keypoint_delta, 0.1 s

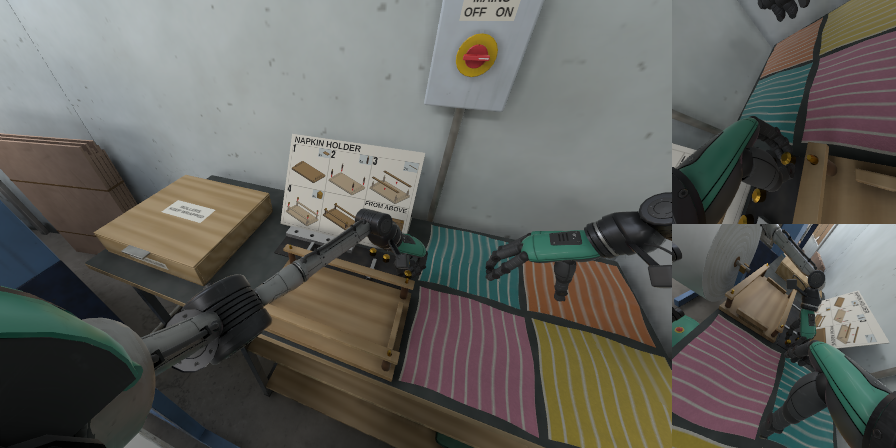R 359 433 323, 0 100 1, -89 0 46, 96, tips 15 -12 123, 21 106 124, 4 106 125, -13 107 122, -28 104 102. L 179 562 458, 1 100 1, -95 1 -31, 13, tips 15 -34 124, 23 -62 125, 7 -61 125, -10 -42 56, -22 -41 51. Base. Head 22 38. Camera 602, -1 65 76, 100 2 0

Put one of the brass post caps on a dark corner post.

R500500500t500500500i500500500m500500500r500500500 L500468500512500504488500496t502491497i499506498m500505498r500500500l500500500 B500500500 E501499
